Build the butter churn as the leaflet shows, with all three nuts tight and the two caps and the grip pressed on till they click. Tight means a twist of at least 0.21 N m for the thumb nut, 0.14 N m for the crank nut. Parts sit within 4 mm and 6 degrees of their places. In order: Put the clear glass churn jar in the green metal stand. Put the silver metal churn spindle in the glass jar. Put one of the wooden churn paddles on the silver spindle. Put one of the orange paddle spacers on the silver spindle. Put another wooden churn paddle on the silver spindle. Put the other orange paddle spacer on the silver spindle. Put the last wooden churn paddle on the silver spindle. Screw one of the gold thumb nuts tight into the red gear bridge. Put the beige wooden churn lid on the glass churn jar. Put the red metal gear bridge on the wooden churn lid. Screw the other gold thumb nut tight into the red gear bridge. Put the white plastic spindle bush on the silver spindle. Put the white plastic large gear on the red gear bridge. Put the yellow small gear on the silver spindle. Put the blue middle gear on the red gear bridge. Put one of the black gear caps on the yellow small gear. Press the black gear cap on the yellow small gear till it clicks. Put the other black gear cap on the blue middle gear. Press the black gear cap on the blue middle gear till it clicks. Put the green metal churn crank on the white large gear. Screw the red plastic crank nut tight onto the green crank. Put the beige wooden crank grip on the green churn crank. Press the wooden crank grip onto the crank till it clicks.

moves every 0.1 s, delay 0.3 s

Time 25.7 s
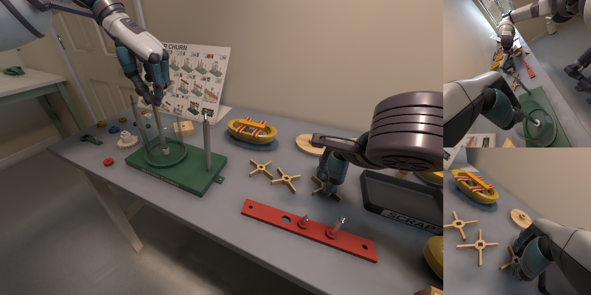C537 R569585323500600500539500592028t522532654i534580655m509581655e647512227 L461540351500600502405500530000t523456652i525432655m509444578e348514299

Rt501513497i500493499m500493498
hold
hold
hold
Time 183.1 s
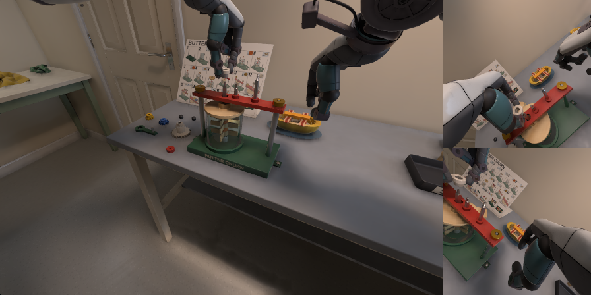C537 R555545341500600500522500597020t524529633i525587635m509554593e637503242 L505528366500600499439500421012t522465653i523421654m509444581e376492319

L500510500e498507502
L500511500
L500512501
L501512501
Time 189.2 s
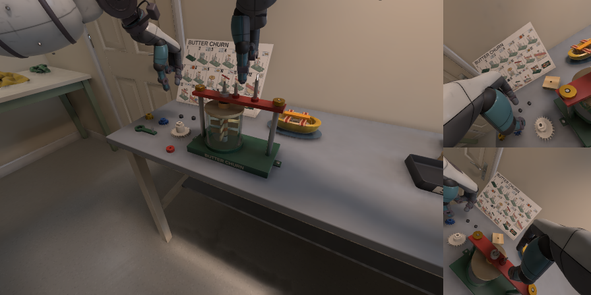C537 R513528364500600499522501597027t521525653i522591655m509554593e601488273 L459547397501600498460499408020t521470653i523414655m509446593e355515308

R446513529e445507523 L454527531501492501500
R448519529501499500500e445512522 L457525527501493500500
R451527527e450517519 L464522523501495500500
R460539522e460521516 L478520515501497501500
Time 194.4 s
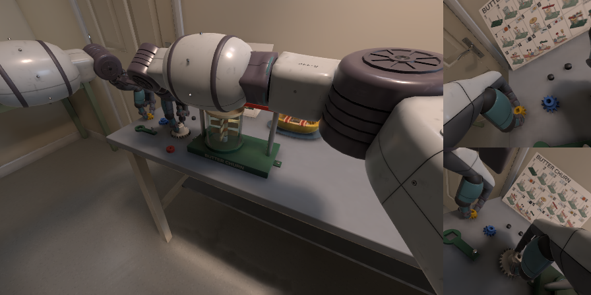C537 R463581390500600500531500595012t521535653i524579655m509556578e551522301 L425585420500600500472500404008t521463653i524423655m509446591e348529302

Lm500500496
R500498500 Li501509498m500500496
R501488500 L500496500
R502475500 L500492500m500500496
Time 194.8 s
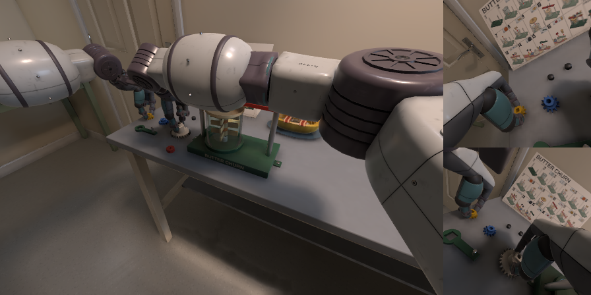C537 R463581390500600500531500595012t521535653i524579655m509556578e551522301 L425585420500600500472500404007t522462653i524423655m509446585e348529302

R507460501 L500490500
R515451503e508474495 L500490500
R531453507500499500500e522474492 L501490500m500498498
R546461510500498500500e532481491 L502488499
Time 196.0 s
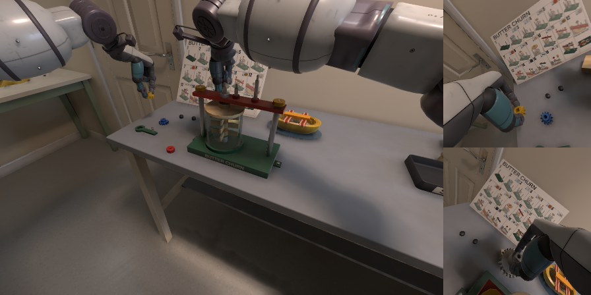C537 R506555398500600500526500597012t522535653i524579655m509556578e579512293 L435557414500600500473501404008t522462653i524423655m509444578e350524303

R551499461500497500500e556502464 L550475467
R545498453500497500500e554504461 L550475467
R539499447499497500500e551504458 L550476467
R534500445499497500500e547502456 L550476467
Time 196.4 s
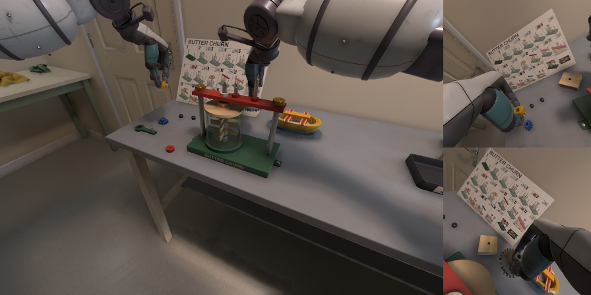C537 R531555388500600500521500598012t522535653i524579655m509556578e602513281 L454544400500600500473500404008t522462653i524423655m509444578e354517307

R530500443499497500500e543502455 L550476467500499499500
R526500441498498500500e539504455 L550477467
R522499445498498500500e533501457 L550476467
R519498452499498500500 L549475467
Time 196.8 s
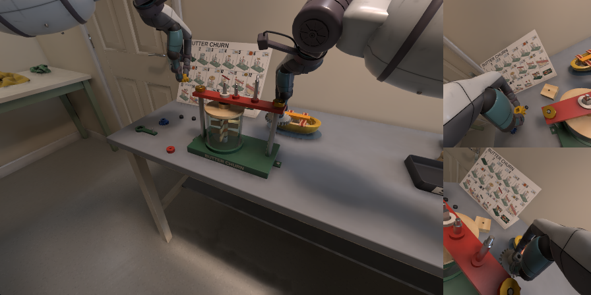C537 R547555366500600501517498599012t522535653i524579655m509556578e624515263 L476535386500600500473500404008t522462653i524423655m509444578e362505313

R514501463 L544483470
R509500477498499501500 L538489476
R503500490 L523503486
L508513495
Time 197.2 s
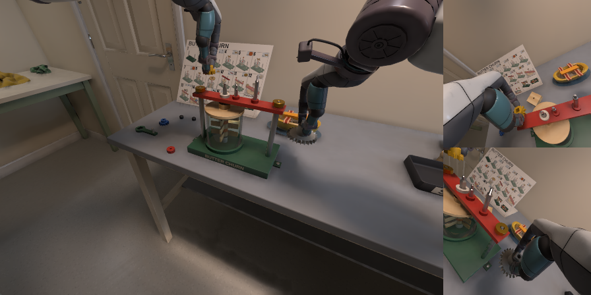C537 R556556344501600501514499599012t522535653i524579655m509556578e639517245 L496526372500600500474500403008t522462653i524423655m509444578e375492318

L500512500
R499499501 L498505501
hold
hold
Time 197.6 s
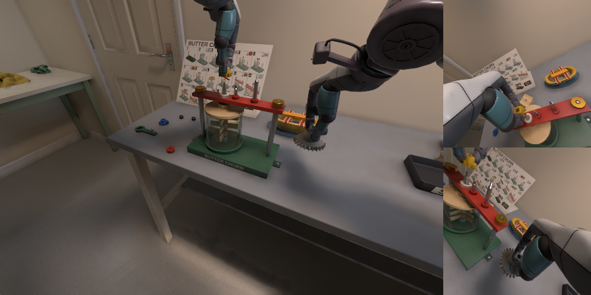C537 R558556339500600500513500599012t522535653i524579655m509556578e642518240 L505527366500600500474500403008t522462653i524423655m509444578e383485320

hold
hold
R499500500
R499500500
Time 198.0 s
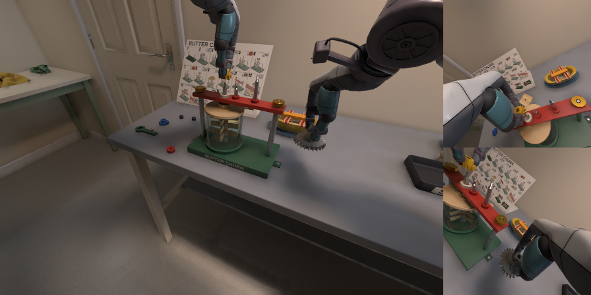C537 R558555339500600500513501599012t522535653i524579655m509556578e642518240 L505528366500600500474500404008t522462653i524423655m509444578e382486320

L500500500
hold
hold
L499504500501502499500e496509501
Re501497498 L499508500501503498500
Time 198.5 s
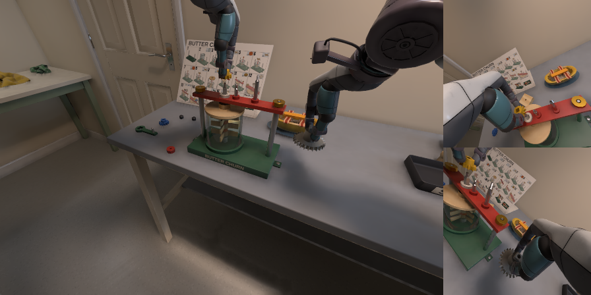C537 R558555339500600499513501599012t522535653i524579655m509556578e642518240 L505528366500600500474500404008t522462653i524423655m509444578e382486320

L498511501
L499509501
L500510500
L501509500
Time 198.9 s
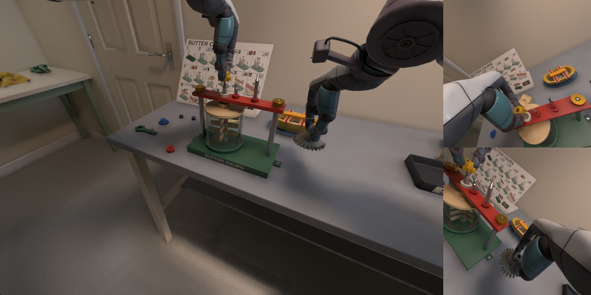C537 R558555339500600500513501599012t522535653i524579655m509556578e642517240 L504530366502600500471501404008t522462653i524423655m509444578e381488320

L501510500
L500510500
L500510500
L500509500
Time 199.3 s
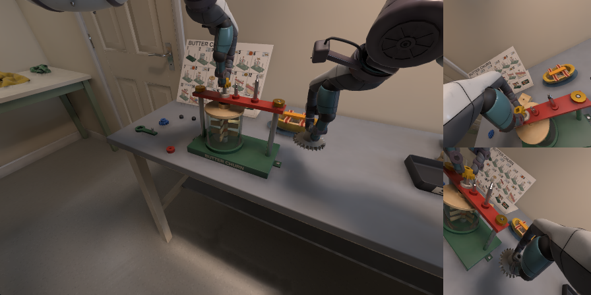C537 R557555339500600499513501599012t522535653i524579655m509556578e642517240 L504534367502600501471501404008t522462653i524423655m509444578e380489320

L500506500
hold
hold
hold
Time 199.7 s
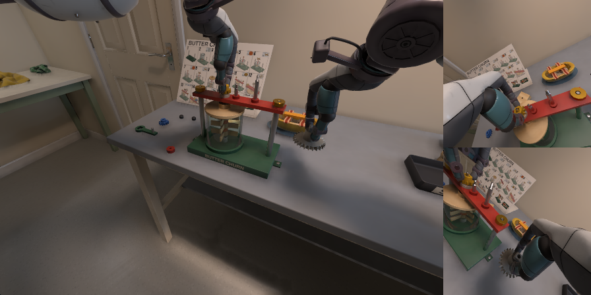C537 R558555339500600499513501599012t522535653i524579655m509556578e642517240 L504538367502600500471501404008t522462653i524423655m509444578e380491321

hold
Lt500496499i501505499
Lt499500500i500501500
Lt500501500i500499500
hold
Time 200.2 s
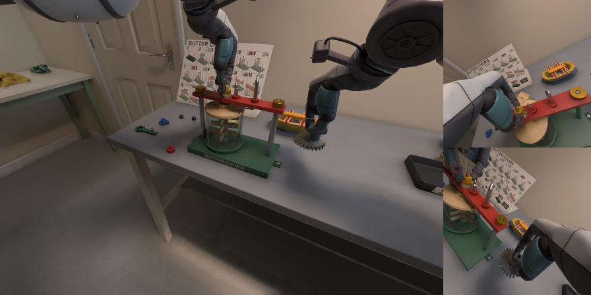C537 R558555339500600499513501599012t522535653i524579655m509556578e642517240 L504538367502600500471501404008t522462653i524423655m509444578e380491321

Lt501501500i500499500
Li500499500
Lt500505500i499495500m500500501
Lt500507500i499492500m500501506
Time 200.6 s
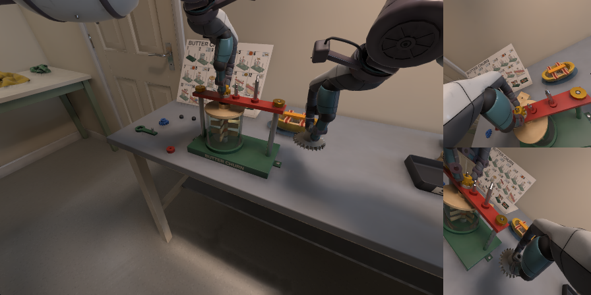C537 R558555339500600499513501599012t522535653i524579655m509556578e642517240 L504538367502600500471501404010t521464653i523422655m509444578e380491321

Lm500500507
Lt500502500m500500507
Lm499500507
Lm499500503
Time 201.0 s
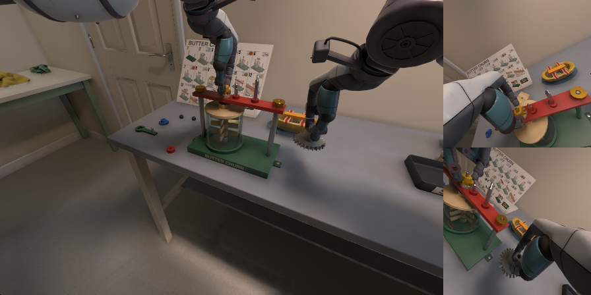C537 R558555339500600499513501599012t522535653i524579655m509556578e642517240 L504538367502600500471501404017t521468653i523417655m509444580e380491321

L500493500m500500503
L500481500m500500502
L492475505500501500500e494499495
L477479514500502500500m500500502e485510493
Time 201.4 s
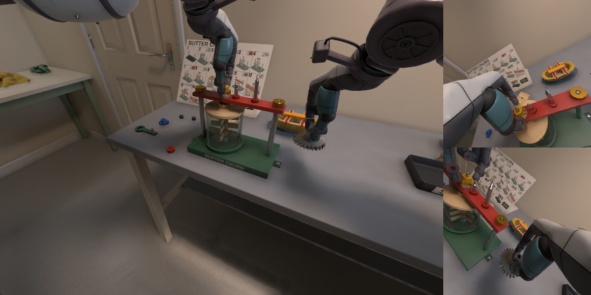C537 R558555339500600499513501599012t522535653i524579655m509556578e642517240 L504538367502600500471501404021t521470653i522413655m508445589e380491321

L462492525500503500500e474521490
L452506533500504500500m500501502e469528488
L446517536500504501500e468533487
L445520537500504501500e469535486
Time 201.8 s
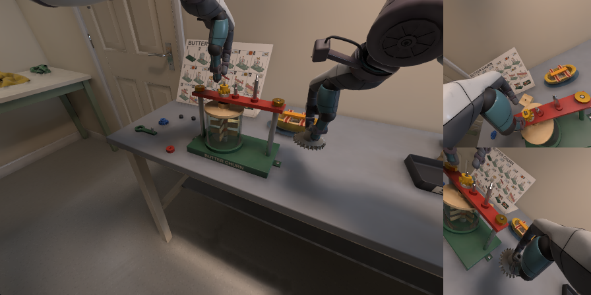C537 R557555339500600500513501599012t522535653i524579655m509556578e642517240 L500529369502600500470501405021t521470653i523413655m509445591e377491319

L446519537500505501500
L447519536499505501500
L447520535500504501500
L447523535500504501500
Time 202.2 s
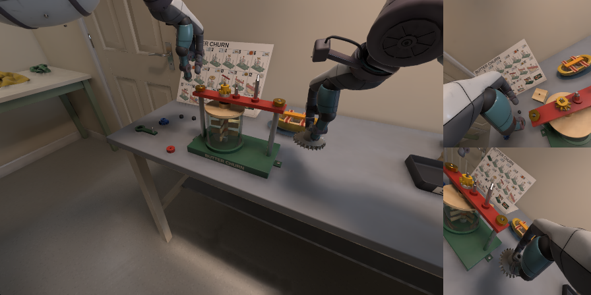C537 R557555339500600500513500599012t522535653i524579655m509556578e642516240 L479534384502600500464501407020t521470653i523413655m509446593e364504313

L451529533500504501500
L457538530500503500500
L467546523501502500500
L480551514
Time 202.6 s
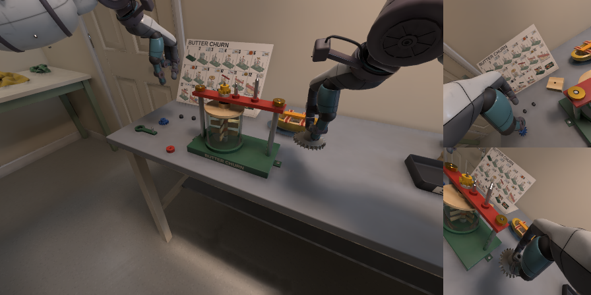C537 R557555339500600500513500599012t522535653i524579655m509556578e642516240 L456542400501600500458500409020t521470653i523413655m509446593e355515308

L492546506501501501500e495516497
L498534501
L501519499
L501507499
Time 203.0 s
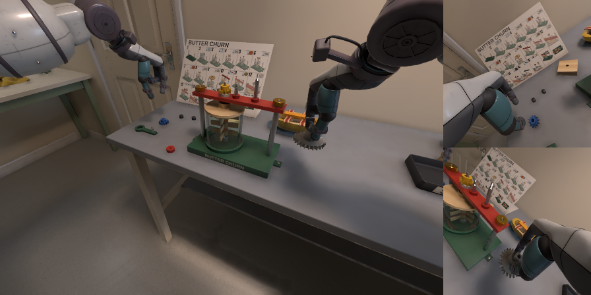C537 R557555339500600499513501599012t522535653i524579655m509556578e642516239 L442561410501600500455500411020t521470653i523413655m509446593e351523304

hold
L500500500
hold
hold
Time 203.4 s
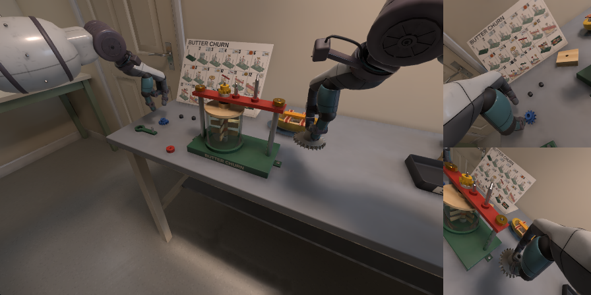C537 R557555339500600499513501599012t522535653i524579655m509556578e642516240 L442571410500600500454500411020t521470653i523413655m509446593e350526304

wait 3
L502507499500496500500
L504516499500493500500
L503526499500494500500
L502530500500496500500
L501526500500497500500
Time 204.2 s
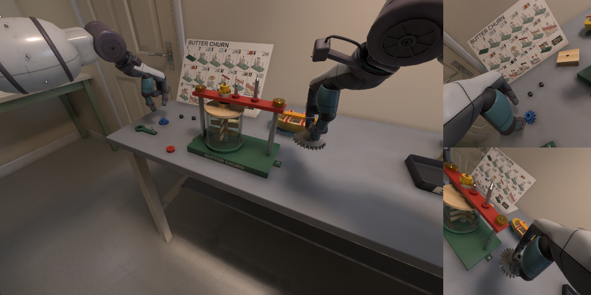C537 R557555339500600499513501599012t522535653i524579655m509556578e642516240 L442572410500600500456500410020t521470653i523413655m509446593e350526304

L501517500
L500509499
L500503499
hold
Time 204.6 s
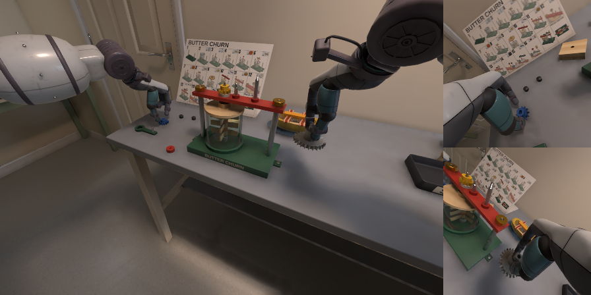C537 R557555339500600499513501599012t522535653i524579655m509556578e642516239 L443583410500600500463500407020t521470653i523413655m509446593e350527304

hold
Lt500499500i500504499
Lt500496500i501507500
Lt500496500
Lt500496500i501505500
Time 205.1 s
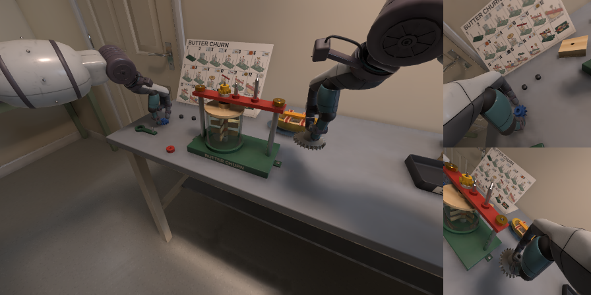C537 R557555339500600499513501599012t522535653i524579655m509556578e642516240 L443585409500600500463500407020t521470653i523413655m509446593e350527304

Lt500496500i501506500
Li500506500
Lt500496500i500505500
Lt500501500i500502500
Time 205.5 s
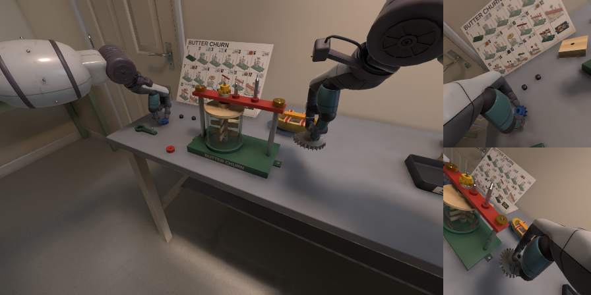C537 R557555339500600499513501599012t522535653i524579655m509556578e642516240 L443585409500600500463500407012t522466653i524421655m509446593e350527304

Lt500497499i501504498m500500499
Lt500493498i501508497m500500496
Lt501490497i502509497
Li501509498m500500496
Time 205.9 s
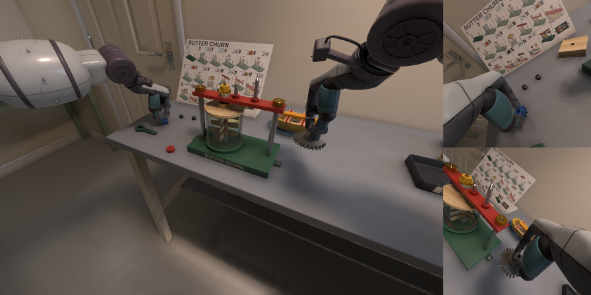C537 R557555339500600499513501599012t522535653i524579655m509556578e642516240 L443585409500600500463500407009t522465653i524425655m509446593e350527304

Lm500500496
Lt500492498i501510497m500500496
Lt500493499m500500496
L500498500
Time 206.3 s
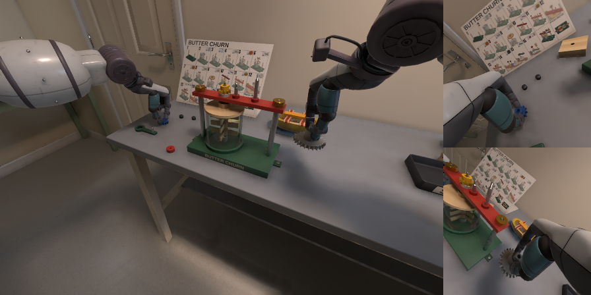C537 R557555339500600499513501599012t522535653i524579655m509556578e642516240 L443585409500600500463500407007t522463652i524425655m509446588e350527304

L500488500m500500496
L502475500
L511460498500501500500t501491498m500500496
L523451496
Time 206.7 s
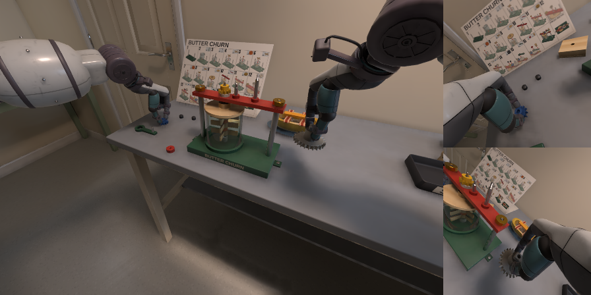C537 R557555339500600499513501599012t522535653i524579655m509556578e642516240 L443584409500600500463500407008t521464653i524426655m509446584e350527304

L538452493500502500500m500499498e517480517
L549458491500503500500e523475521
L555464489500504500500e526473522
L557464487500504500500
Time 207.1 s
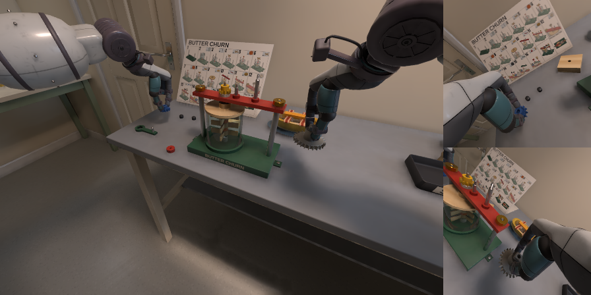C537 R557555339500600499513501599012t522535653i524579655m509556578e642516240 L450567408500600500462500408008t521464653i524425655m509446579e352523306

L555466482500504500500
L553464478500503500500
L549463472500503499500
L546464467500504499500e523475509
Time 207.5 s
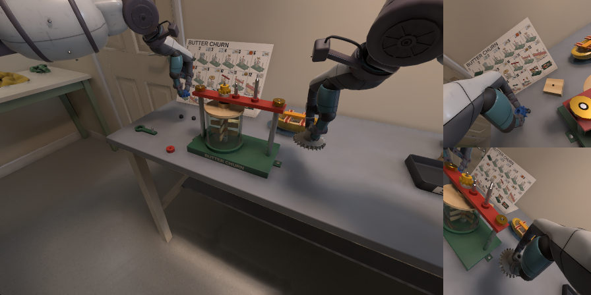C537 R557555339500600499513501599012t522535653i524579655m509556578e642516240 L473552403500600500457500410008t521464653i524425655m509445579e363512315

L541465461500504500500e519478506
L537465457500504500500
L534465454499504499500
R500499500501500500500 L532467453499503500500
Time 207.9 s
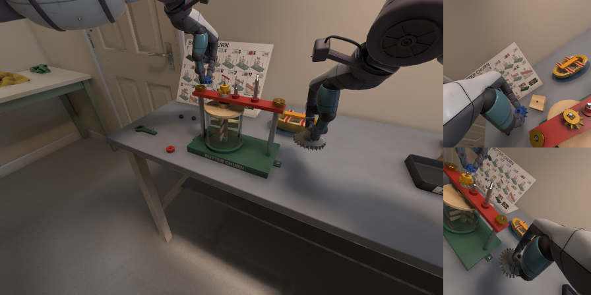C537 R557555339500600499513501599012t522535653i524579655m509556578e642516240 L493536390500600500452500412008t521464653i524425655m509445579e373499320

L529480456500503500500e515480500
L525494464500503500500e512489502
L514509480
L505516494
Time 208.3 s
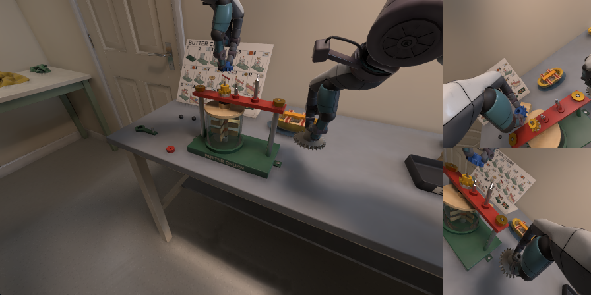C537 R557555339500600500513500599012t522535653i524579655m509556578e642517240 L507523371500600500448500415008t521464653i524425655m509445579e380488320

L500513500
Rt502518495i502483495
hold
L500500500
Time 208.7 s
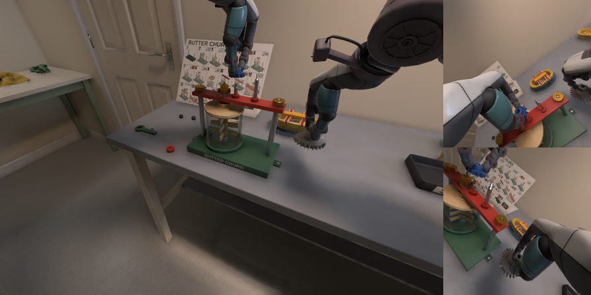C537 R557555339500600500513500599012t522535653i524579655m509556578e642516239 L512526363500600500446500416008t521464653i524425655m509445579e384486321

L500501501
L500505501501498500500
L501509500502496501500
L501510500
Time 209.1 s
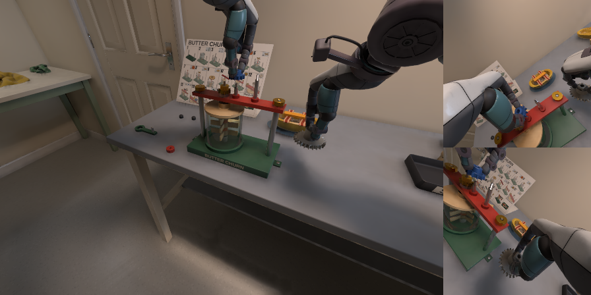C537 R557555339500600500513500599012t522535653i523579655m509556578e642516240 L512526363500600500446500416008t521464653i524425655m509445579e383486321

L501510500
L500511500
L499513500
L500514500
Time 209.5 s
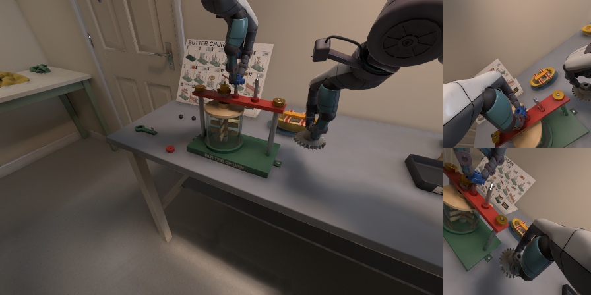C537 R557555339500600500513500599012t522535653i523579655m509556578e642516239 L513530363499600502449501414008t521464653i524425655m509445579e384486321

L500513500
L500508500
hold
hold
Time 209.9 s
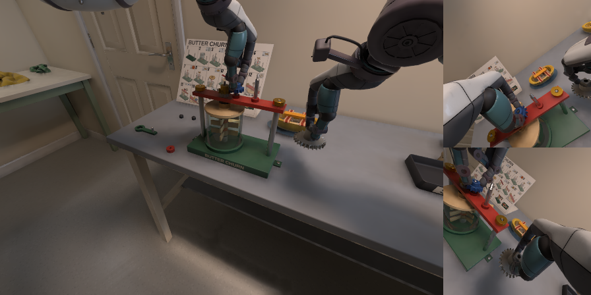C537 R557555339500600500513500599012t522535653i523579655m509556578e642516239 L513536363499600502449501414008t521464653i524426655m509445579e384487322

hold
R500498500 Lt501495499i501504499
R500496500 Lt500501500i500501500
R500495500 Li500499500
R499495500 Lt500501500
R499495500 Lt500501500i500499500
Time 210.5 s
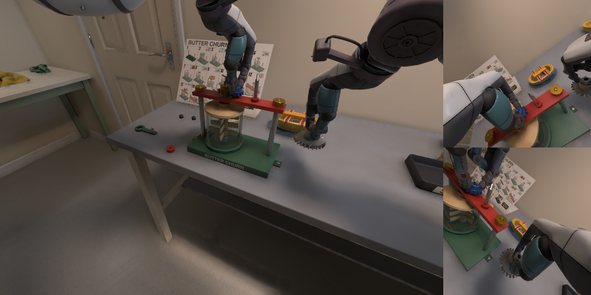C537 R557554339500600500513500599012t522535653i523579655m509556578e642516239 L512537363499600502449501414008t522464653i524425655m509445579e383488322

R500494500 Lt500501500i500498500
R500494500 Lt500505500i499495500m500500501
R500495500 L500498500t500505500i499492500m500500502
R500495500 L500488500m500501509e501499500
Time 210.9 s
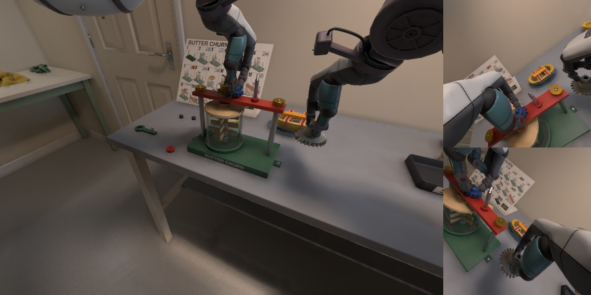C537 R557552339500600500513500599012t522535653i523579655m509556578e642515240 L512537363499600502449501414011t521465653i524424655m509445579e383488322

R499492500 L498479502t500501500m500501506
R496476501 L488478512t500498500m500503506
R491459504e488475509 L476483524500499500500m500502505
R482449509e482468515 L464497536m500501504e480517495
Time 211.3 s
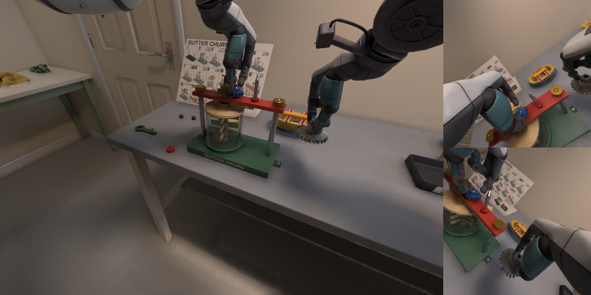C537 R557550339500600500513500599012t522535653i523579655m509556578e642515240 L512535363499600502449501414019t521470653i523417655m509445582e384488322

R473450514500501499500e475467523 L458509543499498500500e476525495
R466457519e469470530 L455516547m500499502e478527495
R460461522500502500500t501517495e464472533 L456515547500499500500
R456466523500502500500e459472534 L457515546500499500500m500499502
